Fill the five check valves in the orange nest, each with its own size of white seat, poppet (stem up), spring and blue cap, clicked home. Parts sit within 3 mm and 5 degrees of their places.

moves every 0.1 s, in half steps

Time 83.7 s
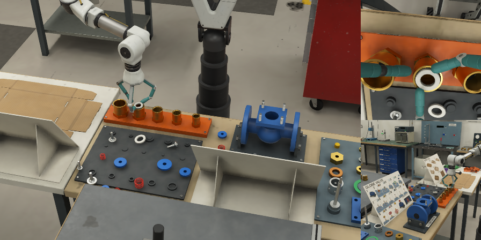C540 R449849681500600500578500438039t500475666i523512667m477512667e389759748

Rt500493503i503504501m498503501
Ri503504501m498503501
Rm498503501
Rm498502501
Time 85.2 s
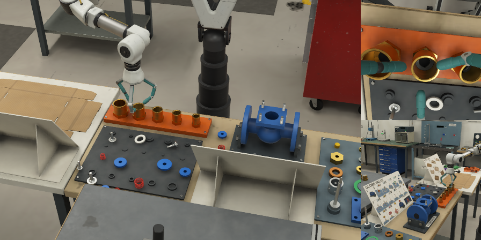C540 R450846677501600500580499440052t500469671i529516672m471517671e390758745

R511508403501466488500i498499498
R513518384501460486500
R515524383499458484500e532514419
R514526393498458486500
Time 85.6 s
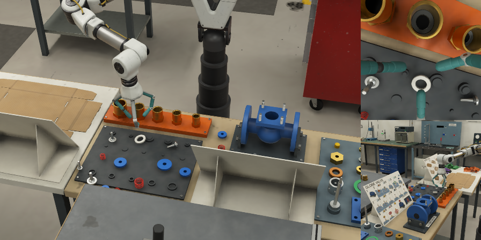C540 R453850655510599503593491463050t500469671i527516671m473516670e396761728

R510526415495458486500
R507526442495458486500
R503522467496466489500
R502512484496480492500
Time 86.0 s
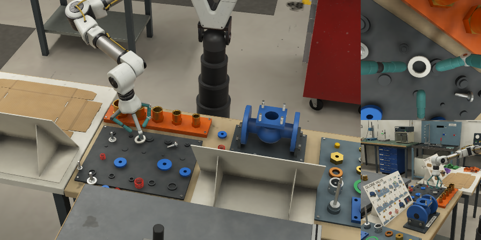C540 R454854647517599504597484483050t500469671i527516671m473516670e399763723

hold
R502498501
hold
hold
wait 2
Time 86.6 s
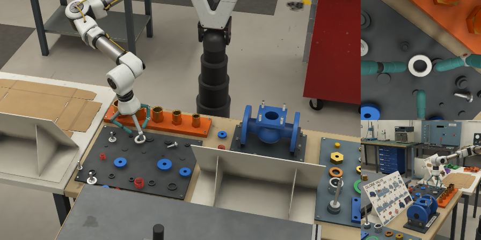C540 R454854646518598504597483484050t500469671i527516671m473516670e399764723

hold
R500496503
hold
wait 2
R504506501497484500500
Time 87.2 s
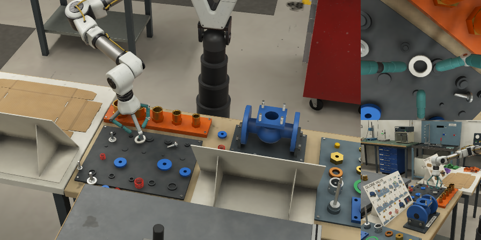C540 R454854647518598504597483484050t500469671i527516671m473516670e399764724

R504514501496470499500
R506526502493458500500
R506530502491456498500
R506530502491456498500
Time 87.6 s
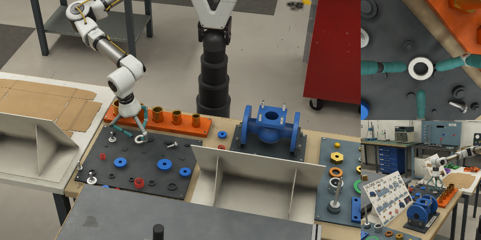C540 R454858646517598504598482506050t500469671i527516671m473516670e400765723

R506526502491456498500
R507520500491456498500
R506516502491456498500e501502498
R504510501491456498500e500496497
